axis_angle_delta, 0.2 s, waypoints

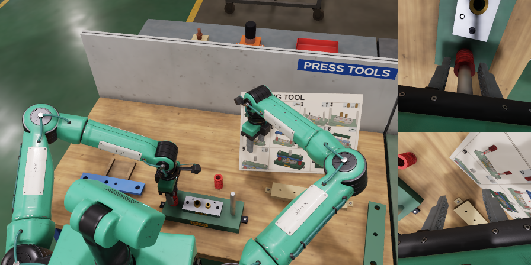R 650 -291 160, 0 0 -100, 83 -56 0, 56. L 466 -18 77, 0 0 -100, -100 8 0, 44. Base. Camera -319 -281 1231, 68 13 -72, 13 -99 -6

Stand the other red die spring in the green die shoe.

right position: -0.8 1.3 0.3
left position: 0.0 -0.1 1.4
base: 0.0 0.0 0.0
